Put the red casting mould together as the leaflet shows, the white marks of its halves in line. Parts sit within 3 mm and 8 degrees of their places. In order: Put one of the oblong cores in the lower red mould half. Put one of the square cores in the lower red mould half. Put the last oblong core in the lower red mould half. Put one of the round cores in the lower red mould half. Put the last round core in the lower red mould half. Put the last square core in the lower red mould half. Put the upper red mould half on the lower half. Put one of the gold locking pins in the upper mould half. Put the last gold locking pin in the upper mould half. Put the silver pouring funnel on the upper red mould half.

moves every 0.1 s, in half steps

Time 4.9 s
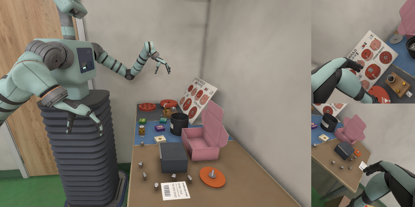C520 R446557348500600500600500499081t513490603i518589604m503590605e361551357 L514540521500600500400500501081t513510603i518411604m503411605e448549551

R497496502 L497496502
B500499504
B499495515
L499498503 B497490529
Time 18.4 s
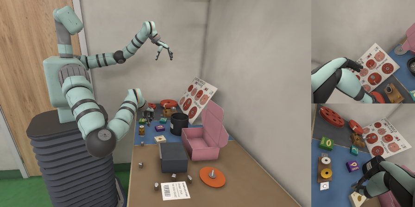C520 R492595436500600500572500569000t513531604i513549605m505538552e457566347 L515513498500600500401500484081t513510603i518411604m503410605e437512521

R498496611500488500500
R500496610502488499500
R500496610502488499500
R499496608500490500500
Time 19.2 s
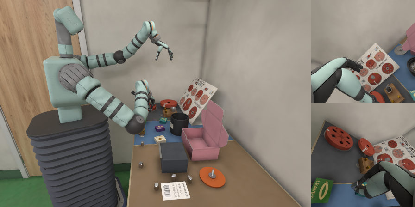C520 R493595485500600499559501581000t513531604i513549605m505538552e477576394 L515513498500600500401500484081t513510603i518411604m503410605e438512521

R499496608502490499500
R499498608503490501500
R501498607503488501500
R501498607502488499500
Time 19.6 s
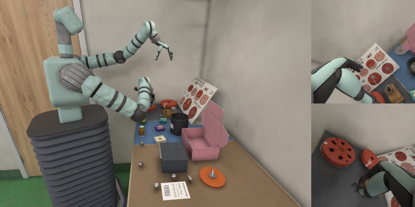C520 R494595509499600499552501585000t513531604i513549605m505538552e478573415 L515513498500600500401500484081t513510603i518411604m503410605e438512521

R501498607502488499500
R501500607502488499500
R500506606503490501500
R499518595503492501500
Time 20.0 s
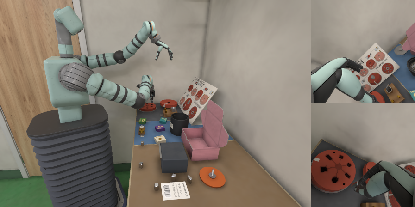C520 R494597532499600499545502589000t513531604i513549605m505538552e475564437 L515513498500600500401500484081t513510603i518411604m503410605e438512521

R500528581
R499538556503498498500
R499546531503498498500t501509497i502489496
R499542510
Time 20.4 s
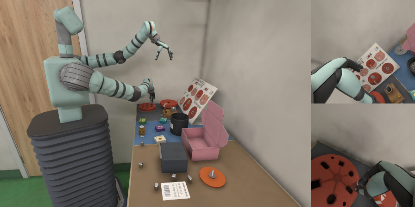C520 R494605543500600499543501590000t513531604i514549605m505538552e468559450 L515513499500600500401500484081t513510603i518411604m503410605e438512521

R498530501
R498516497t501510497e498494505
R498504497e503492501
Rt499497502i499504502m500498510e501496502
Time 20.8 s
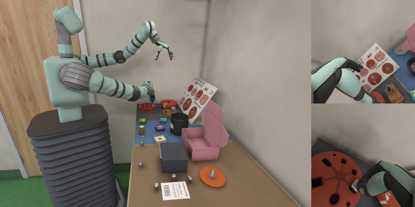C520 R494609543500600500543500590000t513535603i515544604m505538552e467558451 L515513498500600500401500484081t513510603i518411604m503410605e437512521

Rt499500502i499501502
Rt499501501m500499509
Rt500501500m500501503
R496488498t500491500i499507500
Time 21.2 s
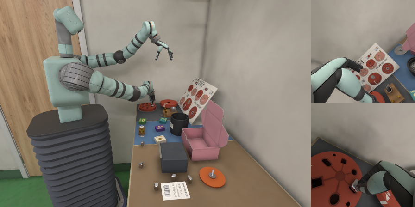C520 R494609543500600500543500590000t512535605i514546606m505536562e468559451 L515513498500600500401500484081t513510603i518411604m503410605e438512521

R496476498t500485500i499513500
R499474498498494497500t500482500i499517500
R497482499498484492500
R495490498496478489500
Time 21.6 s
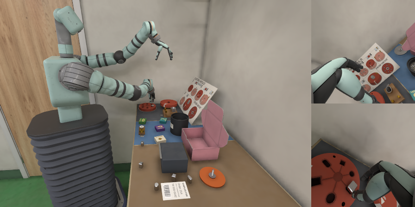C520 R495605543503600499538500593018t512518605i513560606m505537562e469557450 L515513498500600500401500484081t513510603i518411604m503410605e438512521

R495494498495472487500
R496494498496468484500
R496494498497468483500
R496494498497468483500
